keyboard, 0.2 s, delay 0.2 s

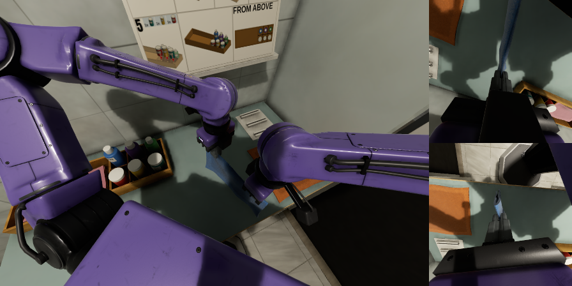R 113 403 126, 0 100 0, -77 0 -64, 4. L 4 403 257, 0 100 0, -77 1 -64, 4. Base. Head 22 54. Camera 1390, 0 81 59, 100 0 0

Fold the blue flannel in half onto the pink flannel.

R> x2 L> x1
